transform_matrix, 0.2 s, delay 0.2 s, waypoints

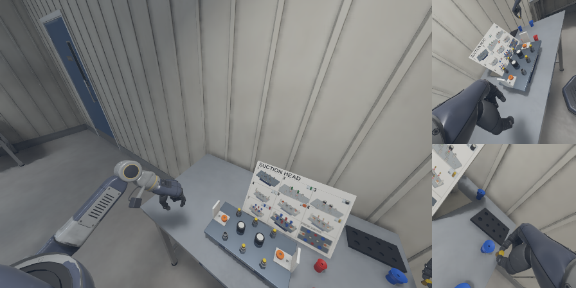R 444 -607 142, 0 0 -100, 98 -19 0, 1, tips 15 33 124, 16 55 126, 7 45 63, -10 43 56, -22 42 51. L 424 272 242, 0 0 -100, -50 87 0, 22, tips 15 -21 124, 15 -73 125, 6 -43 74, -10 -40 66, -21 -39 60. Base. Camera 121 21 765, 82 21 -54, 25 -97 0
right matrix: 0.185 0.983 -0.001 0.444 0.983 -0.185 0.001 -0.607 0.000 -0.001 -1.000 0.142; gripper: 0.001; thumb: 0.015 0.033 0.124; index: 0.016 0.055 0.126; middle: 0.007 0.045 0.063; ring: -0.010 0.043 0.056; little: -0.022 0.042 0.051
left matrix: -0.867 -0.499 0.002 0.424 -0.499 0.867 0.001 0.272 -0.002 0.000 -1.000 0.242; gripper: 0.022; thumb: 0.015 -0.021 0.124; index: 0.015 -0.073 0.125; middle: 0.006 -0.043 0.074; ring: -0.010 -0.040 0.066; little: -0.021 -0.039 0.060
base: 0.000 0.000 0.000

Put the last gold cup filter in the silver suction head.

right matrix: 0.040 0.999 -0.002 0.441 0.999 -0.040 0.001 -0.597 0.001 -0.002 -1.000 0.182; gripper: 0.000; thumb: 0.016 0.044 0.120; index: 0.018 0.042 0.121; little: -0.021 0.041 0.052
left matrix: -0.867 -0.499 0.005 0.424 -0.499 0.867 -0.003 0.271 -0.003 -0.006 -1.000 0.241
